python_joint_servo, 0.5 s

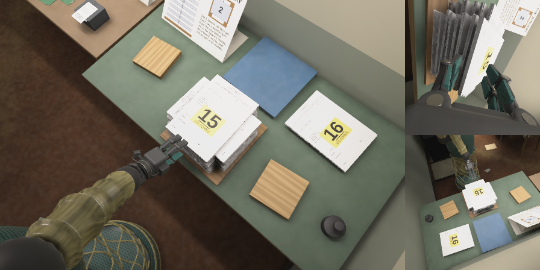R joints 151 3 23 134 33 45 63, 699 -79 203, 84 0 -54, 54 0 84, 54. Torso joints 617. Base. Camera 568 -405 1160, 22 28 -93, 67 -74 -7
arm.servo_j([2.644, 0.059, 0.394, 2.343, 0.582, 0.784, 1.106])
arm.gripper.move(0.054)
torso.move(0.617)
base.move(0.000, 0.000, 0.000)

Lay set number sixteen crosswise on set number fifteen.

arm.servo_j([2.722, 0.061, 0.406, 2.379, 0.627, 0.750, 1.086])
arm.gripper.move(0.060)
